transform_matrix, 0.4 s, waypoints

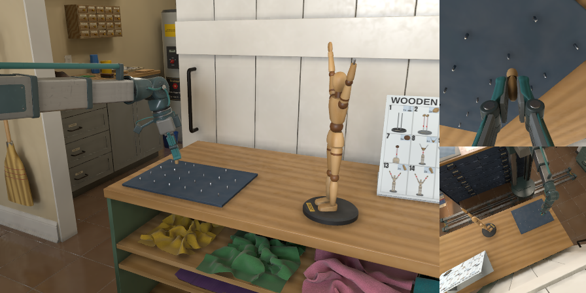R 779 -183 67, 15 -21 -97, 83 55 1, 9. Base. Camera -230 -880 474, 84 45 -30, 46 -89 -2
matrix: -0.534 0.832 0.150 0.779 0.805 0.555 -0.209 -0.183 -0.257 0.009 -0.966 0.067; gripper: 0.009
base: 0.000 0.000 0.000

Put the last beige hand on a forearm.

matrix: -0.746 0.611 0.263 0.740 0.611 0.786 -0.094 -0.306 -0.264 0.090 -0.960 0.150; gripper: 0.000
